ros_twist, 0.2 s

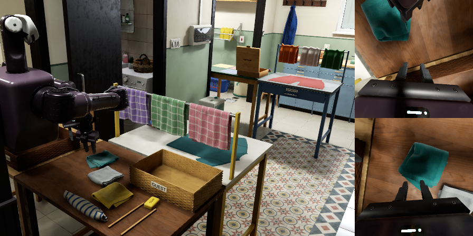R 435 116 82, 20 9 -98, 36 -93 -2, 32. L 447 258 112, 5 -6 -100, -91 41 -7, 33. Base. Camera -503 -1172 839, 75 57 -34, 61 -79 3

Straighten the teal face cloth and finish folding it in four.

right_twist: {linear: {x: 0.001, y: 0.050, z: -0.013}, angular: {x: -0.02, y: -0.02, z: -0.51}}
right_gripper: {position: 0.032}
left_twist: {linear: {x: -0.005, y: 0.039, z: 0.006}, angular: {x: -0.12, y: 0.14, z: 0.55}}
left_gripper: {position: 0.033}
cmd_vel: {linear: {x: 0.000, y: 0.000}, angular: {z: 0.00}}
